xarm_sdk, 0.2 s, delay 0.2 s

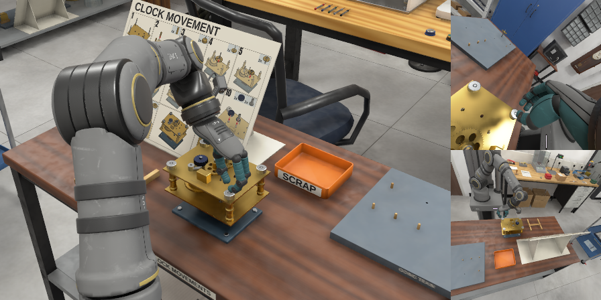R 413 153 139, 0 -1 -100, -18 -98 1, 9, tips 14 32 102, 19 54 104, 5 53 103. Base. Camera -143 -296 702, 63 52 -57, 63 -78 -1
arm.set_servo_cartesian([413.2, 153.3, 139.5, 179.6, 0.2, -10.3])
arm.set_gripper_position(97)
arm.move_thumb(13.6, 31.8, 101.6)
arm.move_index(19.2, 54.2, 104.3)
arm.move_middle(5.2, 53.1, 103.2)
base.move(0.0, 0.0, 0.0)

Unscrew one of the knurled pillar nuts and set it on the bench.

arm.set_servo_cartesian([412.4, 152.8, 119.4, 179.6, 0.2, -10.3])
arm.set_gripper_position(274)
arm.move_thumb(12.7, 20.0, 104.8)
arm.move_index(20.3, 58.5, 105.2)
arm.move_middle(5.2, 58.7, 105.4)
base.move(-0.1, -0.1, 0.0)
